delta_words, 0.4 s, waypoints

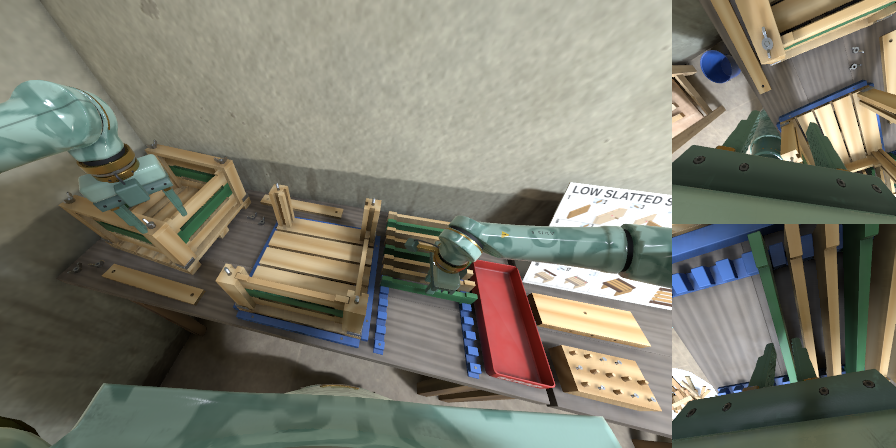R 251 563 256, 0 100 0, 22 0 97, 23. L -362 351 306, 0 100 0, 79 0 62, 66. Base. Camera 1433, 0 77 64, 100 0 0

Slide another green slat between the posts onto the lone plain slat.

R down 35 tipaway 0 L right 0 B500500500
